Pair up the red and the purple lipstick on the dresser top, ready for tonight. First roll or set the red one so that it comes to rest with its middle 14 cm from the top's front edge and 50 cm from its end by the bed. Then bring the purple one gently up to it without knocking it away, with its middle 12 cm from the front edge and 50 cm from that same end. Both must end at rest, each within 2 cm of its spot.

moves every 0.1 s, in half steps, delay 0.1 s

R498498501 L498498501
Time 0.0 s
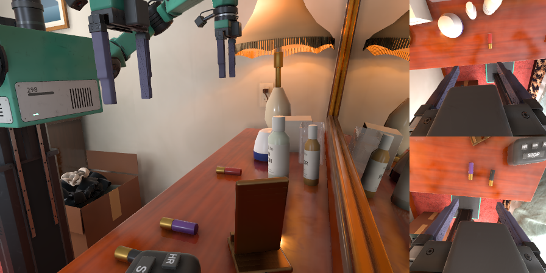C513 R472511354500600500460500408080e408464323 L520504443500600500460500408080e464451492

R498502501 L498502501
R497514499e503516501 L497514499e501516497
R497530499e500532500 L497528499e501532497
R497542499e502544499 L497542499e501542497
R498550501e502546499 L498550501e503544501
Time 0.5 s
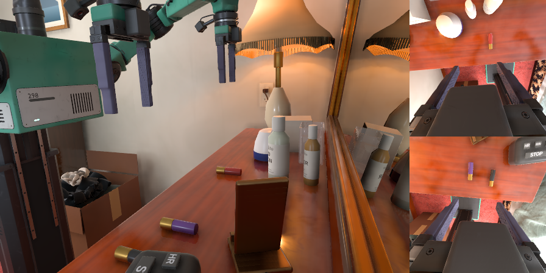C513 R472515354500600500460500408080e408467323 L520509443500600500460500408080e464454492

R498548501e502544499 L498548501e503544501
R498540501e503542501 L496540502e502540499
R498538501e501540502 L496536500e501540497
R496540500e501542502 L497540499e501542497
R497540499e501542502 L498540501e503542496
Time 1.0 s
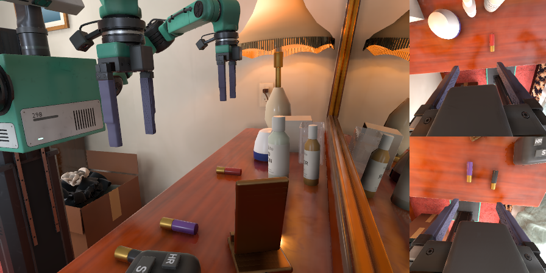C513 R472528354500600500460500408080e408478322 L520521443500600500460500408080e464465493

R498538501e503542501 L498538501e501542497
R498538501e503542501 L498538501e501542497
R498540501e503544501 L497540499e501542497
R497534499e501540502 L497534499e500540496
R497522499e502532504 L497522499e500532496
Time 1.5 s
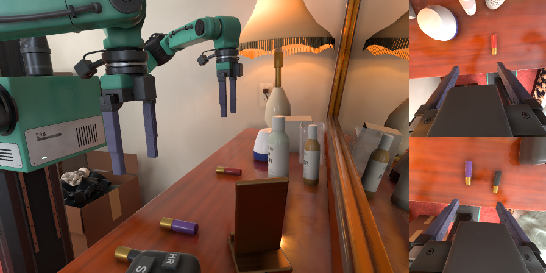C513 R472539354500600500460500408080e408490322 L520532443500600500460500408080e464477493

hold
hold
hold
hold
L498500501
R498500501 L497504495498500496481
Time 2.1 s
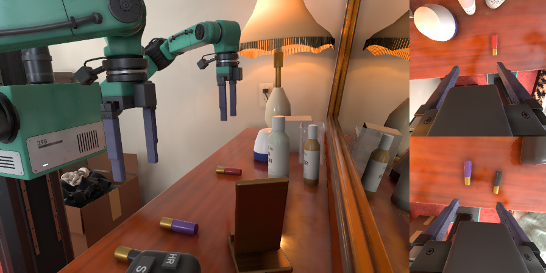C513 R472541354500600500460500408080e408493323 L520534443500600500460500408080e464481492

L493520474494500485500
L488542452490500472460
L485570438484500461473
L486586435480502454500
L490584451480502458500
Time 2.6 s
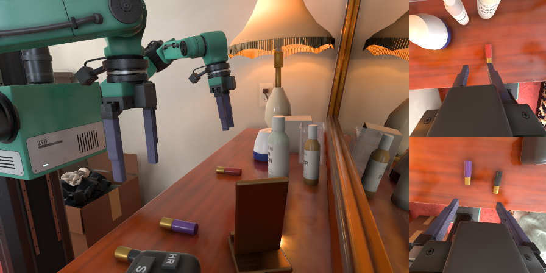C513 R472541354500600500460500408080e409494323 L518543434518598494461501408038e461482497

L495570469483502468500
L496550484486502478500
L496532493490502485500
L499514498
hold
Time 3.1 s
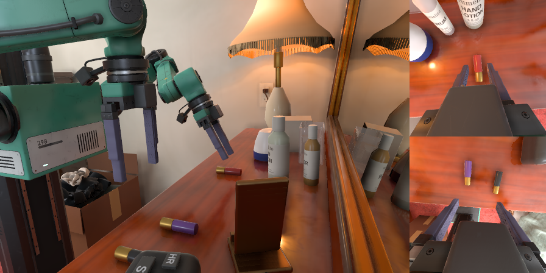C513 R472541354500600500460500408080e409494323 L517559426543588481459500409038e461489504

L498500501
hold
L498506501
L499526503
L499544503
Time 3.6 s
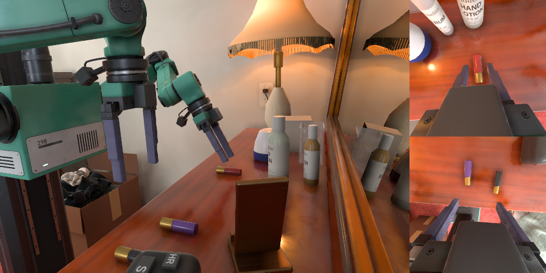C513 R472541354500600500460500408080e409494323 L517561426544588480459500409038e461490504

L498542501
L496532500
L496520500
L498510501
hold
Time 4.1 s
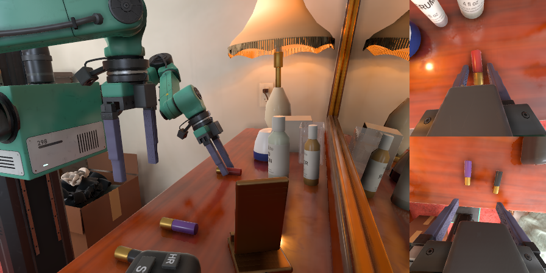C513 R472541354500600500460500408080e409494323 L517571427543588480459500409038e464492503

hold
L498498501500500500477
hold
hold
hold
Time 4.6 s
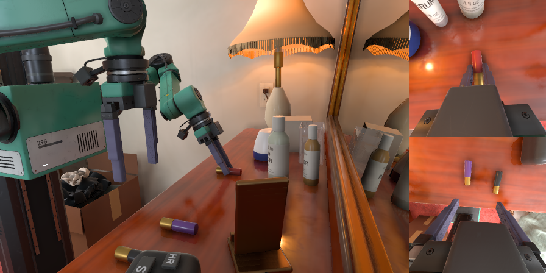C513 R472541354500600500460500408080e409494323 L517571427543588480459500409019e464492503

hold
L498490501500500500495
L498476501
L497462499e493496504
L497454499
L498464501
L498484501
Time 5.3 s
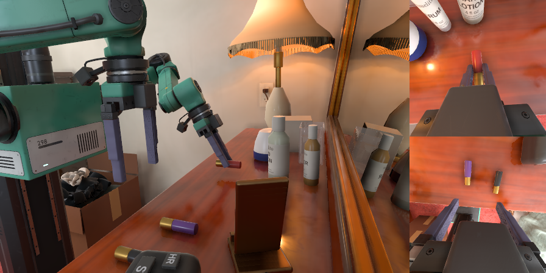C513 R472541354500600500460500408080e409494323 L517564427543588480459499409018e462491505

hold
hold
L494496489499514498504
L491492475499530498500
L487490462500546500500
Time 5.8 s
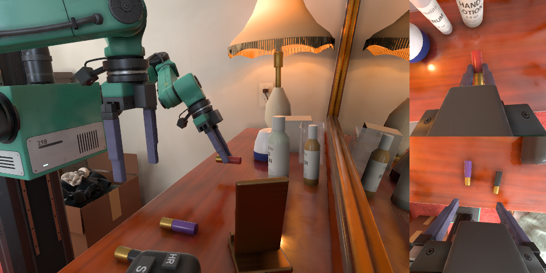C513 R472541354500600500460500408080e409494323 L517562426543588479456500410018e461491505

R500500500500502500500 L485492454500556500500
R505504502500516500500 L483492450500560500500
R514508504500530500500 L482494449500562500500
R522514507500548500500 L480496449500562500500
R528520506500560500500 L481496451499562498500
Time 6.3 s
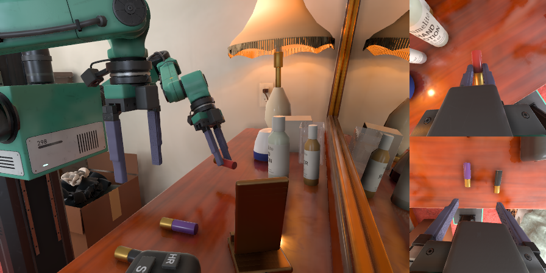C513 R474542355500600500450499413080e410494324 L513560414527588461419500442018e463490502

R529522507500566500500 L479498452499562498500
R527522508499566498500 L479502452500562500500
R526526507499566498500e521500514 L478506455500564500500
R522528504500566500500e519500515 L479508457500564500500
R521528505500566500500 L480514458497562499500
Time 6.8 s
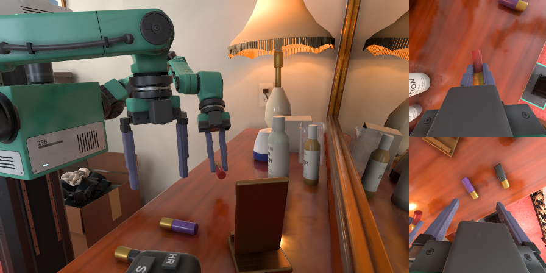C513 R482548356499600499410499456080e416494327 L508561401502588452400500495018e471492493

R519530506501566497500 L480522463497560499500
R514534504501566497500 L485530472499544498500
R509534504500564500500 L490536481500526500500
R505530502500556500500 L494530492
R502524504500544500500 L497518499499504498500
